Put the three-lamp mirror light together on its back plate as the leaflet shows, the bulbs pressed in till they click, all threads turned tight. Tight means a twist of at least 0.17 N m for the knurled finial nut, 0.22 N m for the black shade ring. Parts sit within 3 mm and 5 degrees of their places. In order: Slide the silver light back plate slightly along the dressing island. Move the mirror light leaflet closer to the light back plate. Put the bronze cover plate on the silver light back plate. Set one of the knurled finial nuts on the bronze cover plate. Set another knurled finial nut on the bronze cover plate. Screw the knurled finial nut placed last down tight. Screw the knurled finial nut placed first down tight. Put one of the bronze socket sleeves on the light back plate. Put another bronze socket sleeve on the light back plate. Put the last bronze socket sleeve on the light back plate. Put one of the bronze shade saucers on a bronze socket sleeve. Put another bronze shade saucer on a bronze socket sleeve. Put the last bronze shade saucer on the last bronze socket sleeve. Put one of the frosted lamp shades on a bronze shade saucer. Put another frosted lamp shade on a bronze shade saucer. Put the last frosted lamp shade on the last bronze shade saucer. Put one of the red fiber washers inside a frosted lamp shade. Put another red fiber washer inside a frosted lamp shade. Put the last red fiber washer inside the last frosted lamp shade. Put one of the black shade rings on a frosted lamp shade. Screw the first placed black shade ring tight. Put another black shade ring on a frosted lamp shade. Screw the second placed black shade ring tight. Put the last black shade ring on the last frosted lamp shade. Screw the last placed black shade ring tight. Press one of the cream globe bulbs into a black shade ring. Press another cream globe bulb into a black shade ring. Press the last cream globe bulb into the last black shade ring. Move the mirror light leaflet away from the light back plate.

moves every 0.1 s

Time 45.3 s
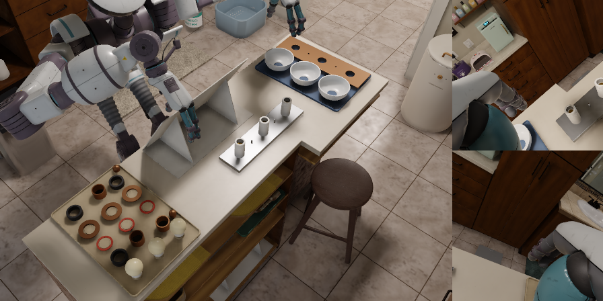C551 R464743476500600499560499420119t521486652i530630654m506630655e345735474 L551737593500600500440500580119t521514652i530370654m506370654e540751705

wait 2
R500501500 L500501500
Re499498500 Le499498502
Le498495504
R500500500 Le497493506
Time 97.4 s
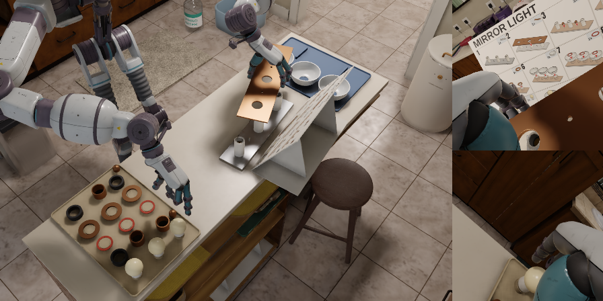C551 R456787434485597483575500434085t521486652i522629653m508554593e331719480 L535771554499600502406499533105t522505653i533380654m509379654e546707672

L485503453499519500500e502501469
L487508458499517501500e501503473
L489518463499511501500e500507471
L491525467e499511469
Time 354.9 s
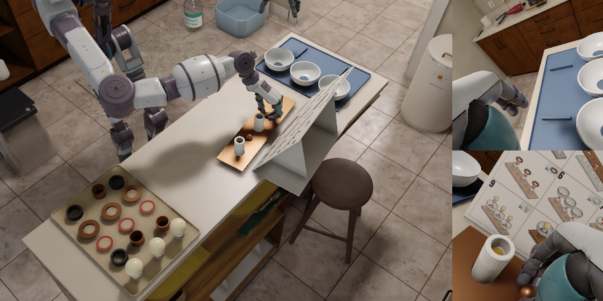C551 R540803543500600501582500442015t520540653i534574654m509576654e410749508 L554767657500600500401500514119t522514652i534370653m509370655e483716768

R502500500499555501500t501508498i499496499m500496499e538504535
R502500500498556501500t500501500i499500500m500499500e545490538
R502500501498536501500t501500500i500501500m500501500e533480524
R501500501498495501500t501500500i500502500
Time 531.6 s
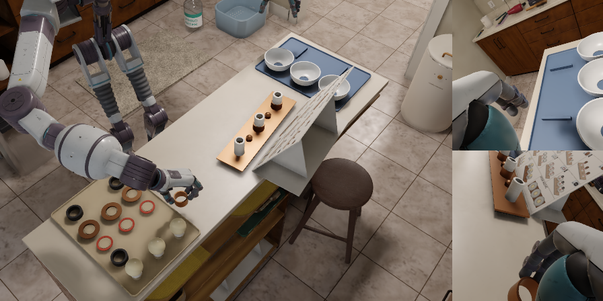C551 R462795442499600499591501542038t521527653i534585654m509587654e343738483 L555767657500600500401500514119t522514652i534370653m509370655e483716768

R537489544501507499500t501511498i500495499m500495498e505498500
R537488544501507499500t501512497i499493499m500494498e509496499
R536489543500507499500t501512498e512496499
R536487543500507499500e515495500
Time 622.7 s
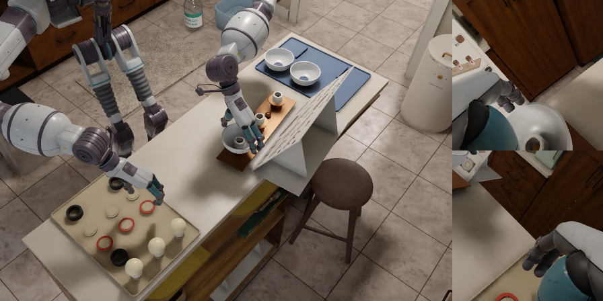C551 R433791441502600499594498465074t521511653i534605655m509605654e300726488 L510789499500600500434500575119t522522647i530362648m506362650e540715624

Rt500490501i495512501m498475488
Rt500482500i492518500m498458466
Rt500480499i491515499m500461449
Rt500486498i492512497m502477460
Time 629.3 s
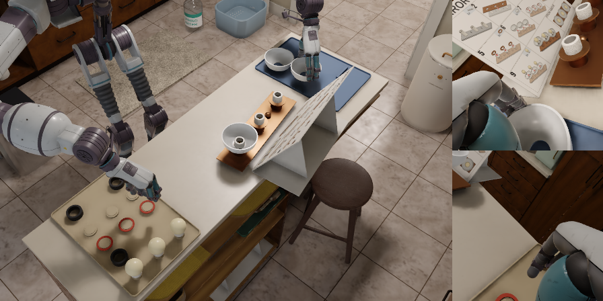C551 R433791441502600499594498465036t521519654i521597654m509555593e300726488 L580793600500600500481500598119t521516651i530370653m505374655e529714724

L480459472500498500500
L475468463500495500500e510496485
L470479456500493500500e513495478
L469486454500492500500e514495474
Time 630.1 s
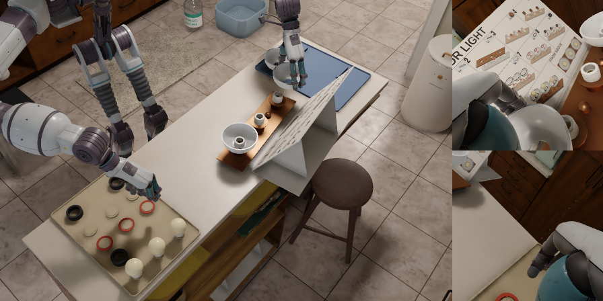C551 R433791441502600499594498465036t521519654i521597654m509555593e300726488 L557777567500600500464500593119t521515651i530370653m505374655e539711705

L467501453500494500500e515497455
L467501452500494500500e514498453
L467501452499493500500e512499450
L467497452499493499500t502484504
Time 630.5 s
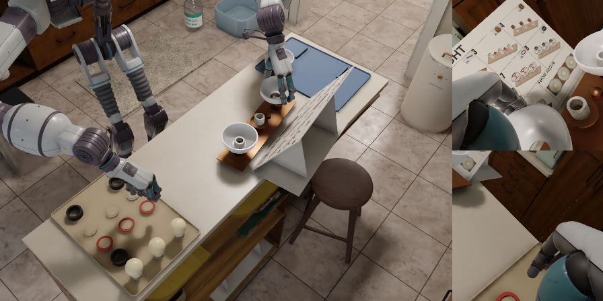C551 R433791441502600499594498465036t521519654i521597654m509555593e300726488 L543777547499600500455500590119t521515651i530370653m505374655e544710685

L468502456500494499500
L471501459500495500500
L478499468500496500500e502498460
L484500478500497500500e501497473
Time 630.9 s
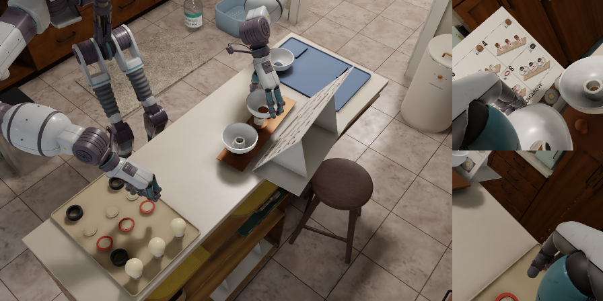C551 R433791441502600500594498465036t521519654i521597654m509555593e300726488 L531778531499600501449499586119t522515651i530370653m505374655e546710665

L492499489
hold
L501499501499500499500
hold
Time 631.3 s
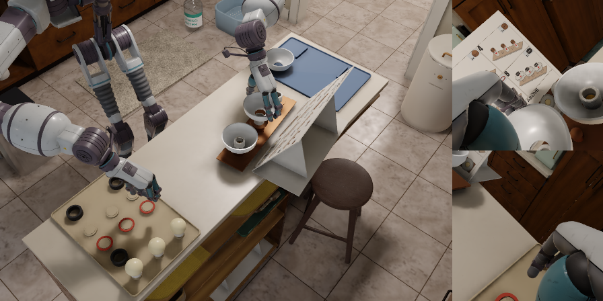C551 R433791441502600499594498465036t521519654i521597654m509555593e300726488 L529777528500600500447500585119t522515651i530370653m505374655e546709662

hold
L499504499
L498509499
L499511500
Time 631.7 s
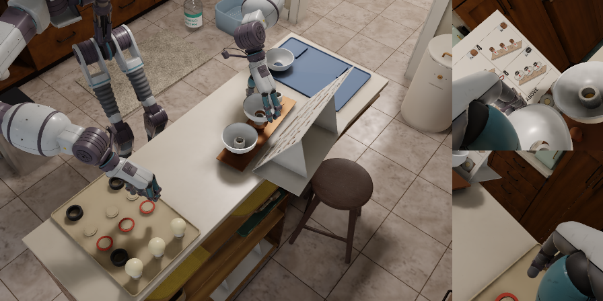C551 R433791441502600499594498465036t521519654i521597654m509555593e300726488 L529779528500600500447500585119t522515651i530370653m505374655e546710661

L500510500
L500511500
L500513500
L500515500t500483504
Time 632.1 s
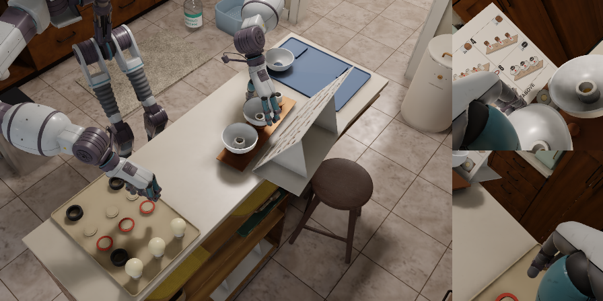C551 R433791441502600499594498465036t521519654i521597654m509555593e300726488 L529784528500600500447500585119t522515651i530370653m505374655e546712661

L500516500
L500511500
hold
hold
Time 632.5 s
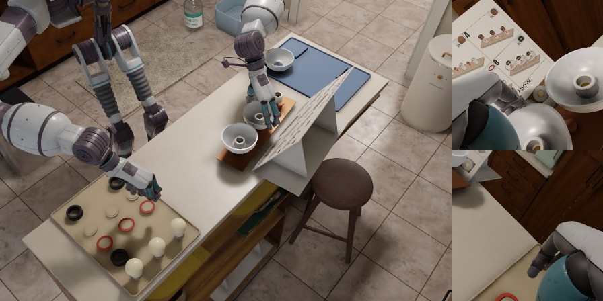C551 R433791441502600499594498465036t521519654i521597654m509555593e300726488 L529788528500600500447500585119t521515651i530370653m505374655e546714661

hold
Lt500488504i500508503
Lt500496501i500503501m500501500
Lt501500500i500499500m500499500
Lt501500500
Lt500501499i500499500m500499500
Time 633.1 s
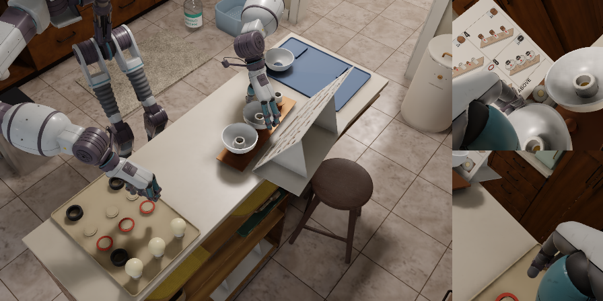C551 R433791441502600499594498465036t521519654i521597654m509555593e300726488 L529788528500600500447500585119t521517651i530368653m505373655e546714661

Lm500498500
Lt500504498i500497498m500496499
Lt500507496i500493495m500491496
Lt500505496i500494496m500491495
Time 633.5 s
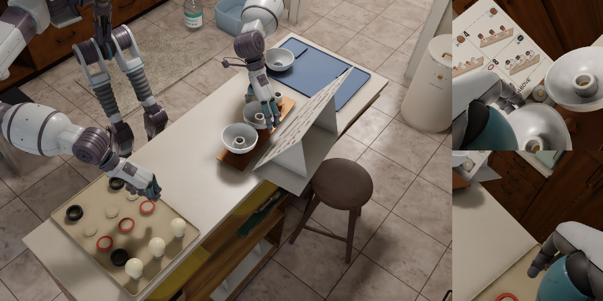C551 R433791441502600499594498465036t521519654i521597654m509555593e300726488 L529788528500600500447500585119t521522648i530364650m505366652e546715661

Lt500501499
Lt503499501
hold
Lt502500500
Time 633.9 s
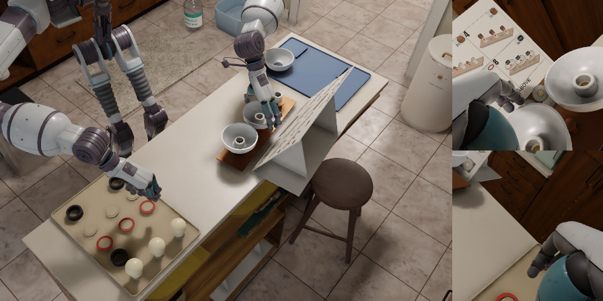C551 R433791441502600499594498465036t521519654i521597654m509555593e300726488 L529788528500600500447500585119t524522648i530362648m505362650e546714661

Lt498500499
hold
L500498500t498500500
L500487502e500491502
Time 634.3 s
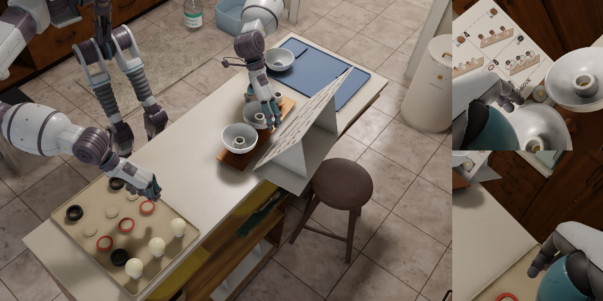C551 R433791441502600500594498465036t521519654i521597654m509555593e300726488 L529788528500600500447500585119t522522647i530362648m505362650e546714661

L502476507t500503499i500498499m501497499e500486509
L507473524500498500500t500503498m501497498
L511480542500496501500
L515491554500496501500m500499499
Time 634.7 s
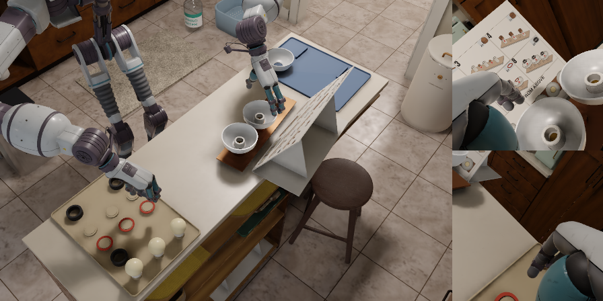C551 R433792441502600500594498465036t521519654i521597654m509555593e300726488 L532778539500600499445500583119t522525645i530360648m506359648e546710671

L516499557500496500500
L516505558501495500500e489501557
L516505556501495500500e486501557
L515505556501496500500e483501557
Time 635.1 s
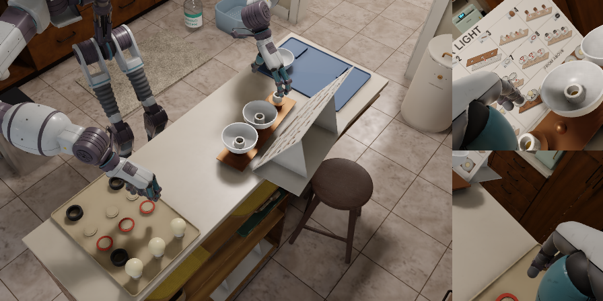C551 R433791441502600499594498465036t521519654i521597654m509555593e300726488 L539780563501600499439501579119t522525645i530360647m506359648e542711695

L515506557501496501500e480501556
L516506557501495501500
L516505557500495500500
L516506557500496500500
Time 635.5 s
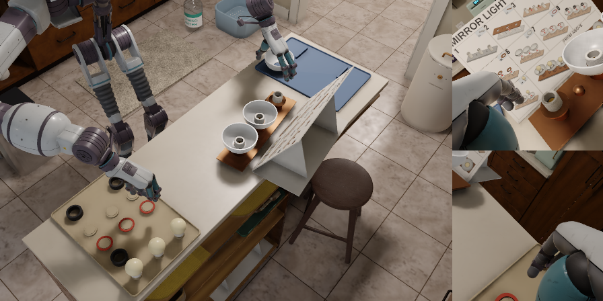C551 R433791441502600499594498465036t521519654i521597654m509555593e300726488 L546782586500600499434501575119t522525645i530360648m506359648e532712719

L516506557501496500500
L516505557501495500500
L515506556500495501500
L515506555500496501500
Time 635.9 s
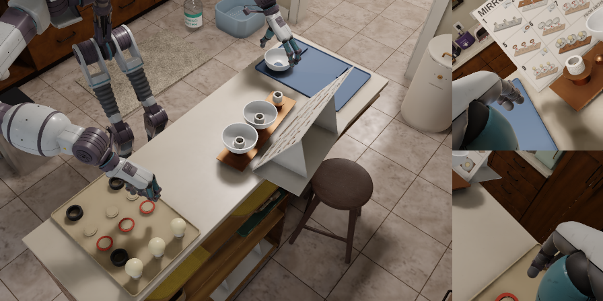C551 R433791441502600500594498465036t521519654i521597654m509555593e300727488 L552784610500600499430500571119t522525645i530360647m506359648e518713740

L514505550501496500500
L511504539501497500500
L507503526500498500500
L504502512
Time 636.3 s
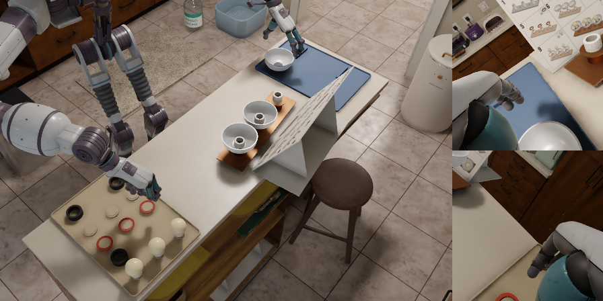C551 R433791441502600499594498465036t521519654i521597654m509555593e300727488 L556786624500600499427501569119t522525645i530360647m506359648e507713752

L501501504
hold
hold
L499512499e503503497
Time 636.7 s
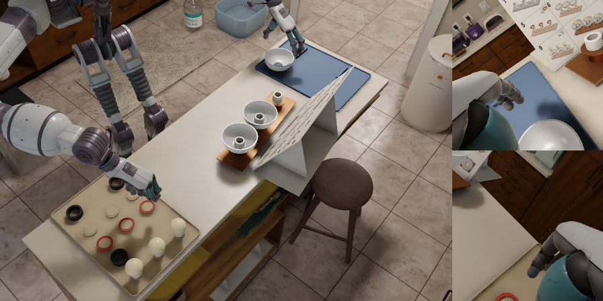C551 R433791441502600500594498465036t521519654i521597654m509555593e300727488 L556786624500600500427500568119t522525645i530360647m506359648e506712752

L498524499e505503495
L499529499e505502496
L499527500e505500495
L499524500e505500495
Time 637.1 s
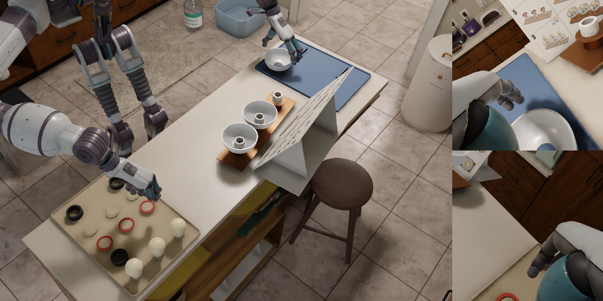C551 R433792441502600500594498465036t521519654i521597654m509555593e300726488 L556798624500600500427500569119t522525645i530360647m506359648e508713751

L499520500e505501494
L499513500e503501497
L500504500e501502498
hold
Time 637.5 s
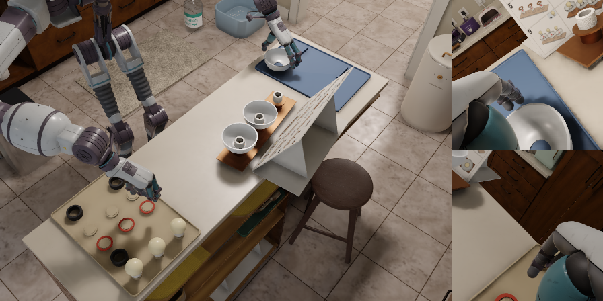C551 R433791441502600499594498465036t521519654i521597654m509555593e300726488 L556802624500600500427500568119t522525645i530360647m506359648e509713749

hold
Lt500498501i500502501m500502501
Lt500495503i500506503m500505503
Lt500491505i500509505m500508505
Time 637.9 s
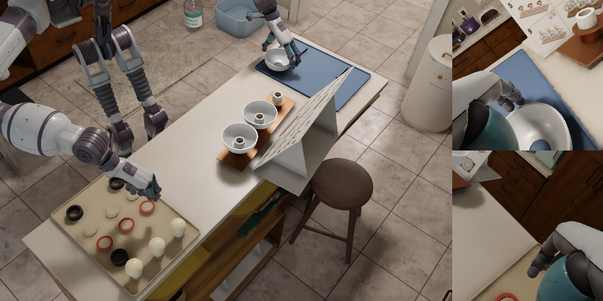C551 R433791441502600499594498465036t521519654i521597654m509555593e300726488 L556802624500600500427500568119t522523646i530362649m506361649e509714749

Lt500490506i500510506m500510506
Lt500491504i500511504m500511503
Li500511502m500511501
Lt500496502i499499500m500499500
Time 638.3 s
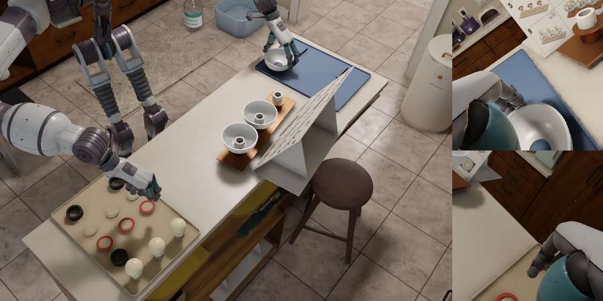C551 R433791441502600499594498465036t521519654i521597654m509555593e300726488 L556802624500600500427500568119t521517650i530373653m506374654e509714749

Lt500490503i499500500m500497500
Lt500484505i499505502m500499501
Lt500483505i500509503m500503501
Lt501482505i500512504m500506501
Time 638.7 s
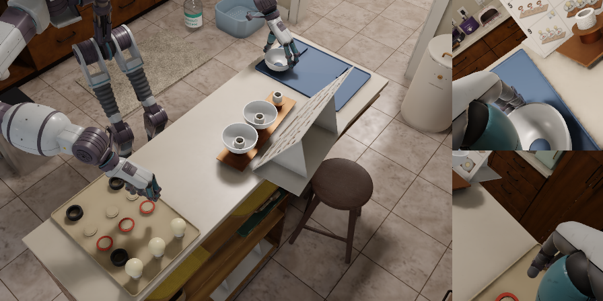C551 R433791441502600499594498465036t521519654i521597654m509555593e300726488 L555801624500600500427500568119t521514651i530368653m506371655e509714750

Li500513504
hold
hold
L500491497
L500481492
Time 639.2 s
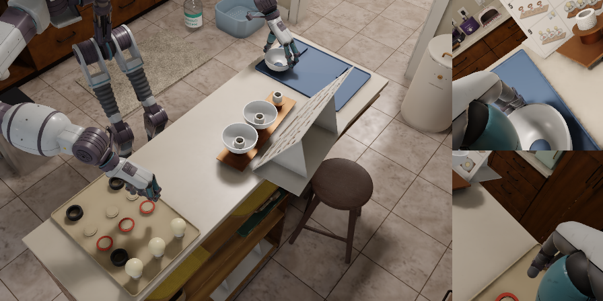C551 R433791441502600499594498465036t521519654i521597654m509555593e300726488 L556801624500600500427500569119t521515652i530369653m506373655e509713750

L498475477
L496476462
L496479451
L496481448
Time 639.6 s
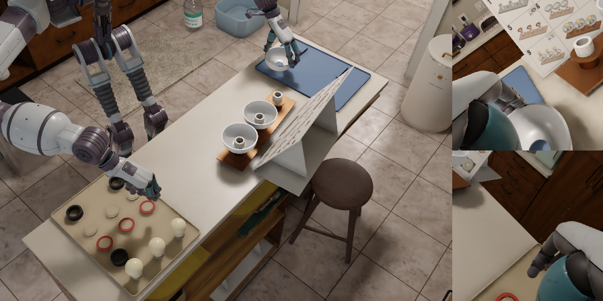C551 R433791441502600499594498465036t521519654i521597654m509555593e300726488 L554791611500600500427500568119t521515652i530369653m506373655e517713741

L495482447
L495482448
L495482449
L495481449
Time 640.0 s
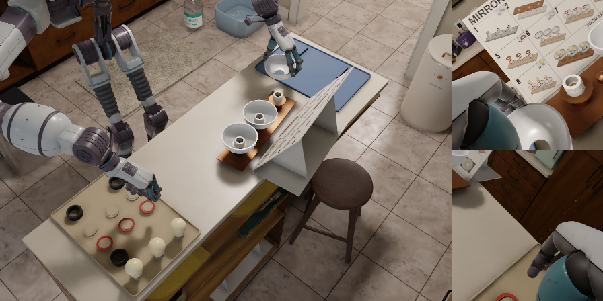C551 R433791441502600499594498465036t521519654i521597654m509555593e300726488 L552784589500600500427500568119t521515652i530369653m506373655e530713723

L495482449e525494452
L495482449e523490449
L495483450e520491449
L495488453e516494453
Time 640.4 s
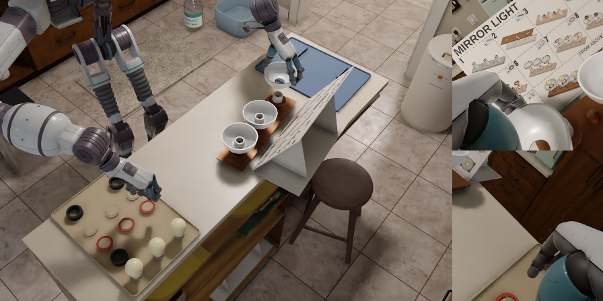C551 R433792441502600500594498465036t521519654i521597654m509555593e300727488 L550777569500600500427500568119t521515652i530369653m506373655e540710702

L496497464
L498508478
L499511491
hold
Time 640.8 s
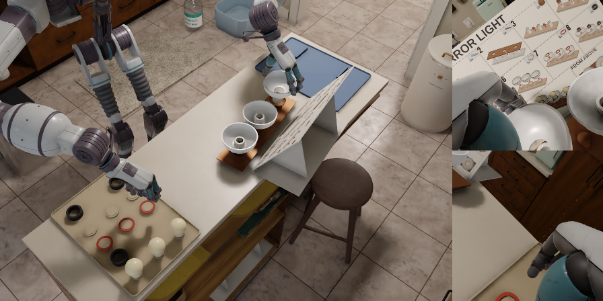C551 R433792441502600500594498465036t521519654i521597654m509555593e300726488 L549778558500600500427500568119t521515652i530369653m506373655e543710691

hold
Lt499484504i499513504
hold
hold
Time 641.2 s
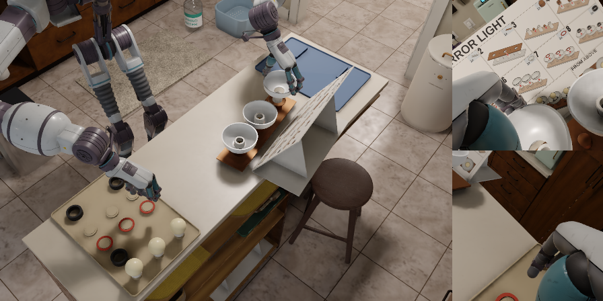C551 R433791441502600499594498465036t521519654i521597654m509555593e300725488 L549777558500600500427500568119t521515651i530370653m506373655e543710691

L499505500499500501500
L498509500498500503500
L499510500t501482505i499511503m500503500
L500509500
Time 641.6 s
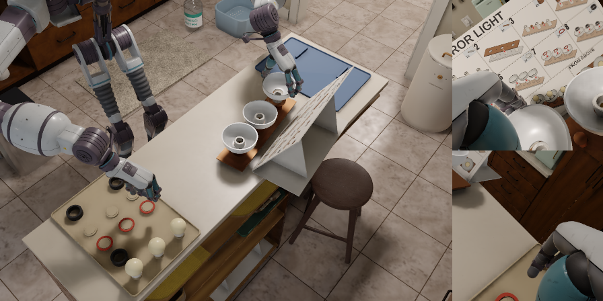C551 R433791441502600500594498465036t521519654i521597654m509555593e300726488 L548780557497600498427499568119t520516651i530370654m506374655e542711691

L500511500
L500514500
L500517500
L500516501
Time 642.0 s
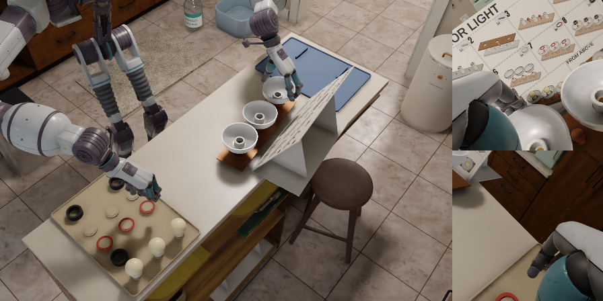C551 R433791441502600500594498465036t521519654i521597654m509555593e300726488 L548785557497600498427499569119t520516651i530371654m506374655e543712691

L500511501
hold
hold
hold
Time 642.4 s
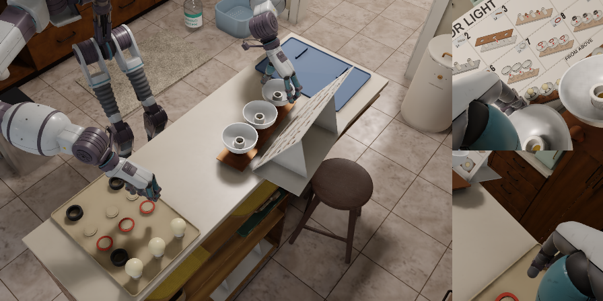C551 R433791441502600499594498465036t521519654i521597654m509555593e300725488 L548788557498600497427500569119t521516651i530371654m506374655e543713691

Lt501486504i500508502m500501500
Lt500495502i500502501
Lt500501500i500499500m500499500
hold
Li500499500m500499500
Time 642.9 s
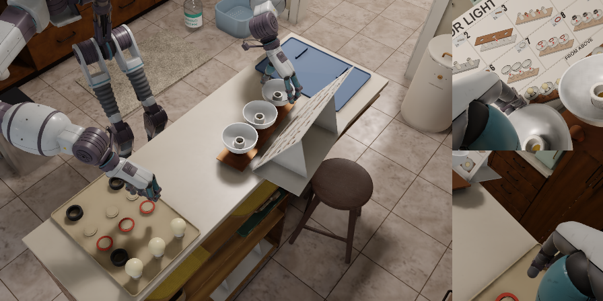C551 R433791441502600500594498465036t521519654i521597654m509555593e300726488 L548788557498600498427500568119t521518650i530369653m506373655e543713691

Lt500501500i500499500m500498500
Lt500502499i500497499m500496499
Lt500507497i500492496m500492497
Lt500507496i500493495m500491495
